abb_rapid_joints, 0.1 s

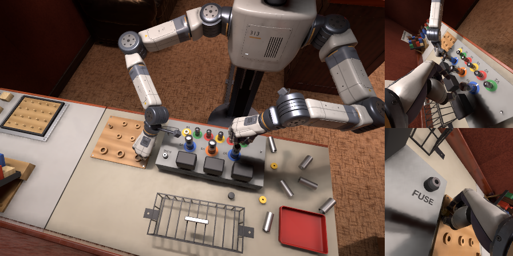R joints 70 66 -87 102 38 -65 57, 574 -409 17, -5 -25 -97, 98 -19 0, 8, tips 15 29 125, 16 61 126, 6 44 73, -10 40 65, -22 39 59. L joints 78 23 -63 97 88 -77 -27, 516 -34 212, 19 1 -98, 8 100 2, 22, tips 15 -21 124, 15 -73 125, 6 -43 74, -10 -40 66, -21 -39 59. Torso joints 670. Base. Camera 837 -103 854, -45 -14 -88, -23 97 -4
T_ROB_R: MoveAbsJ [69.9,65.6,-87.2,101.7,38.5,-65.2,56.9], vmax, fine, tool0;
T_ROB_R: g_MoveTo 8.1;
T_ROB_R: Set_thumb [15.1,29.1,124.6];
T_ROB_R: Set_index [15.6,60.6,125.7];
T_ROB_R: Set_middle [6.5,43.8,73.1];
T_ROB_R: Set_ring [-9.9,40.3,64.9];
T_ROB_R: Set_little [-21.6,39.2,59.0];
T_ROB_L: MoveAbsJ [78.5,22.6,-63.3,97.5,87.6,-76.5,-27.2], vmax, fine, tool0;
T_ROB_L: g_MoveTo 22.2;
T_ROB_L: Set_thumb [15.1,-20.6,124.2];
T_ROB_L: Set_index [15.1,-72.6,125.1];
T_ROB_L: Set_middle [6.1,-43.1,73.9];
T_ROB_L: Set_ring [-10.4,-40.3,65.8];
T_ROB_L: Set_little [-21.0,-39.0,59.4];
Set_torso [670.5];
Set_base [0.0,0.0,0.0];

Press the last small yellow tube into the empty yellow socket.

T_ROB_R: MoveAbsJ [70.0,65.7,-87.1,101.8,38.6,-65.4,56.8], vmax, fine, tool0;
T_ROB_R: g_MoveTo 0.0;
T_ROB_R: Set_thumb [16.2,41.4,120.9];
T_ROB_R: Set_index [17.6,50.4,121.7];
T_ROB_R: Set_middle [6.5,43.8,70.1];
T_ROB_R: Set_ring [-9.9,40.3,61.9];
T_ROB_R: Set_little [-20.5,39.2,56.7];
T_ROB_L: MoveAbsJ [78.6,22.6,-63.3,97.6,87.5,-76.5,-26.8], vmax, fine, tool0;
T_ROB_L: g_MoveTo 19.6;
T_ROB_L: Set_thumb [15.1,-21.8,124.5];
T_ROB_L: Set_index [15.1,-71.9,125.3];
T_ROB_L: Set_middle [6.5,-43.5,73.8];
T_ROB_L: Set_ring [-9.6,-40.3,66.1];
T_ROB_L: Set_little [-20.7,-38.8,59.5];
Set_base [-0.2,0.0,0.0];
